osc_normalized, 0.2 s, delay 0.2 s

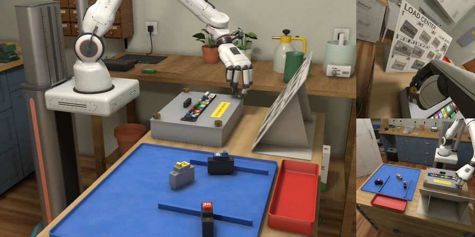R 636 158 98, -2 -1 -100, 77 -64 -1, 16, tips 22 46 177, 34 83 178, 9 84 178, -14 61 80, -31 59 72. Base. Camera 953 -1416 599, -32 88 -36, 94 34 -2

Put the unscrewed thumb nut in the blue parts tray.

[-0.006, -0.003, 0.046, 0.004, 0.009, 0.111, 0.97, 0.000, 0.000, 0.000, 0.000, 0.000, 0.000, 0.000, 0.000, 0.000, 0.000, 0.000, 0.000, 0.000, 0.000, 0.000, 0.000, 0.000, 0.000]
